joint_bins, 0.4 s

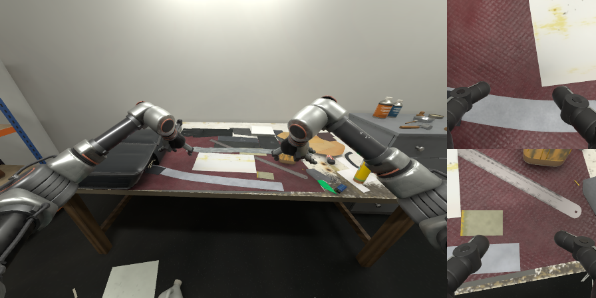R joints 80 37 -54 95 -129 103 -46, 672 -241 859, 54 -13 -83, -9 -99 10, 64, tips 0 -42 145, 23 101 131, 0 40 146, -23 98 134. L joints 82 36 -61 79 -121 85 -68, 742 224 839, 55 -4 -83, -22 -97 -10, 61, tips 0 40 145, 23 -102 129, 0 -38 147, -23 -102 130. Torso joints 438. Base. Camera 141 4 1194, 87 3 -49, 4 -100 0

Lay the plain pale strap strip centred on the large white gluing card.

137 125 98 146 149 127 168 129 128 128 128 128 128 128 128 128 128 128 128 128 123 139 128 144 137 138 134 125 128 128 128 128 128 128 128 128 128 128 128 128 128 128 128 128
